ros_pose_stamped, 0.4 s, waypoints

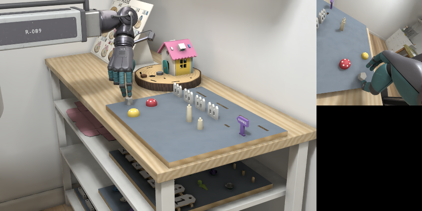R 515 -71 65, 2 2 -100, -54 -84 -3, 40, tips 15 19 121, 24 75 123, 7 74 122, -8 31 78, -18 32 70. Base. Camera 16 -1267 505, 42 83 -36, 89 -46 -3
pose: {position: {x: 0.5150, y: -0.0708, z: 0.0652}, orientation: {x: -0.959, y: 0.284, z: -0.005, w: 0.012}}
gripper: {position: 0.0400}
thumb: {thumb_x: 0.0153, thumb_y: 0.0193, thumb_z: 0.1213}
index: {index_x: 0.0236, index_y: 0.0747, index_z: 0.1228}
middle: {middle_x: 0.0065, middle_y: 0.0738, middle_z: 0.1224}
ring: {ring_x: -0.0083, ring_y: 0.0311, ring_z: 0.0778}
little: {little_x: -0.0178, little_y: 0.0321, little_z: 0.0700}
base: {forward: 0.0000, left: 0.0000, turn_left: 0.000}

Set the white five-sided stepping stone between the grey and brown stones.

pose: {position: {x: 0.5156, y: -0.0702, z: 0.0628}, orientation: {x: -0.959, y: 0.283, z: -0.005, w: 0.010}}
gripper: {position: 0.0419}
thumb: {thumb_x: 0.0153, thumb_y: 0.0192, thumb_z: 0.1217}
index: {index_x: 0.0238, index_y: 0.0759, index_z: 0.1227}
middle: {middle_x: 0.0065, middle_y: 0.0767, middle_z: 0.1225}
ring: {ring_x: -0.0093, ring_y: 0.0311, ring_z: 0.0782}
little: {little_x: -0.0178, little_y: 0.0321, little_z: 0.0711}
base: {forward: 0.0000, left: 0.0002, turn_left: 0.000}
